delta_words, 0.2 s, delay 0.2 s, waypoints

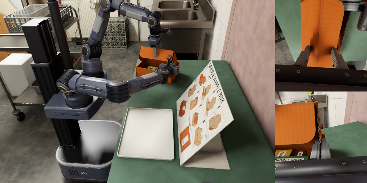R 199 632 1189, 40 16 90, 91 -1 -41, 2. L 100 567 1239, 9 98 19, -40 21 -89, 51. Base. Camera 744, -2 57 82, 100 4 0

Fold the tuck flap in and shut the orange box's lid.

R up 1 tipaway 0 close 2 L right 2 down 10 away 8 tipnear 4 tipleft 2 close 1 B500500500
